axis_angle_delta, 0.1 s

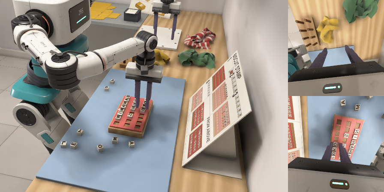R 467 -213 80, 0 0 -100, -100 -1 0, 27. L 482 227 204, 0 0 -100, 100 -2 0, 77. Base. Camera 601 -1035 664, -13 83 -55, 98 19 5

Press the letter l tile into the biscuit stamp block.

right position: -1.6 -1.6 0.4; rotation: 0.00 0.00 1.00 7.0
left position: 0.0 0.0 0.0; rotation: 0.88 -0.25 -0.40 0.1
base: 0.0 0.0 0.0
